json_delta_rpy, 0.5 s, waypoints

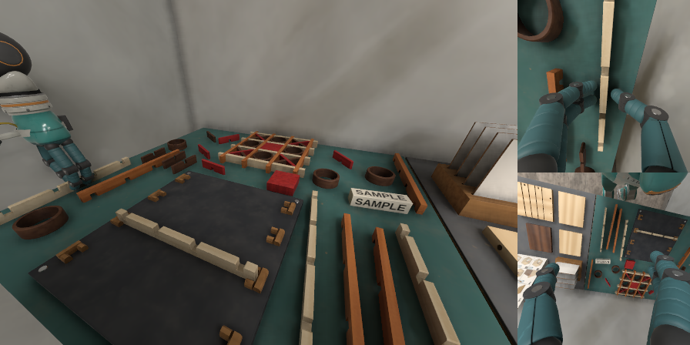R 318 -151 1261, 0 0 -100, 0 100 0, 126, tips 0 -75 146, 12 74 147, -12 74 147. L 467 477 841, 0 -4 -100, 20 98 -4, 20, tips 0 19 146, 12 -18 146, -12 -18 146. Base. Head 10 30. Camera 197 15 1059, 85 15 -50, 17 -99 0

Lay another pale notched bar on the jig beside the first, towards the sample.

{"right": {"position": {"x": 0.0, "y": 0.0, "z": -0.1}}, "left": {"position": {"x": 0.0, "y": 0.1, "z": 0.2}, "grip": 0.02, "thumb": {"thumb_x": 0.0, "thumb_y": -10.5, "thumb_z": 0.0}, "index": {"index_x": 0.0, "index_y": 8.1, "index_z": 0.0}, "middle": {"middle_x": 0.0, "middle_y": 8.1, "middle_z": 0.0}}, "base": {"forward": 0.1, "left": 0.1, "turn_left": 0.0}}
